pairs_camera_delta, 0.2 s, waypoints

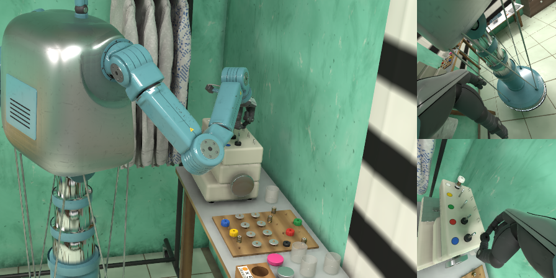R 110 -33 1929, -6 92 40, 55 -30 78, 7, tips 17 31 106, 18 62 108, 6 45 63. L -517 34 2172, -13 88 45, -61 -43 67, 96, tips 15 12 123, 21 -106 124, 4 -106 125. Base. Camera 1752, 6 -92 -40

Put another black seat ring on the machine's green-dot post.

R: position x=-16 y=-22 z=+48 rotation rx=-0.2 ry=+3.1 rz=+1.4 grip=-7 thumb thumb_x=+1 thumb_y=+5 thumb_z=-3 index index_x=+1 index_y=-6 index_z=-3 middle middle_x=+0 middle_y=-1 middle_z=+1 | L: position x=+1 y=+0 z=+0 | base forward=+0 left=+0 turn_left=+0.0
